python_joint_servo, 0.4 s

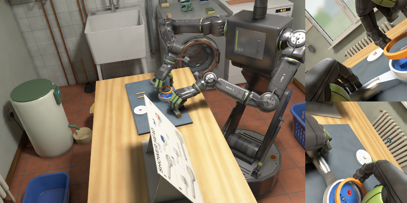R joints 81 71 -85 125 53 -71 65, 453 -282 935, -2 0 -100, 100 -8 -2, 69, tips 15 5 124, 24 89 126, 7 89 125, -10 43 56, -22 42 51. L joints 45 1 -68 94 -6 -61 53, 507 -171 897, 43 -24 -87, -76 42 -49, 19, tips 15 -29 124, 20 -62 125, 4 -63 125, -12 -62 122, -27 -58 110. Torso joints 405. Base. Camera 1352 601 1766, -54 -60 -58, -69 72 -10
right.servo_j([1.409, 1.232, -1.491, 2.177, 0.927, -1.240, 1.128])
right.gripper.move(0.069)
right.move_thumb(0.015, 0.005, 0.124)
right.move_index(0.024, 0.089, 0.126)
right.move_middle(0.007, 0.089, 0.125)
right.move_ring(-0.010, 0.043, 0.056)
right.move_little(-0.022, 0.042, 0.051)
left.servo_j([0.778, 0.021, -1.184, 1.641, -0.107, -1.067, 0.920])
left.gripper.move(0.019)
left.move_thumb(0.015, -0.029, 0.124)
left.move_index(0.020, -0.062, 0.125)
left.move_middle(0.004, -0.063, 0.125)
left.move_ring(-0.012, -0.062, 0.122)
left.move_little(-0.027, -0.058, 0.110)
torso.move(0.405)
base.move(0.000, 0.000, 0.000)

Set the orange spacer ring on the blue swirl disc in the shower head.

right.servo_j([1.365, 1.221, -1.508, 2.170, 0.874, -1.213, 1.157])
right.gripper.move(0.054)
right.move_thumb(0.015, 0.018, 0.124)
right.move_index(0.023, 0.082, 0.126)
right.move_middle(0.006, 0.084, 0.125)
right.move_little(-0.022, 0.041, 0.051)
left.servo_j([0.776, 0.022, -1.185, 1.636, -0.106, -1.065, 0.921])
left.gripper.move(0.004)
left.move_thumb(0.018, -0.055, 0.114)
left.move_index(0.020, -0.044, 0.119)
left.move_middle(0.004, -0.052, 0.120)
left.move_ring(-0.012, -0.059, 0.121)
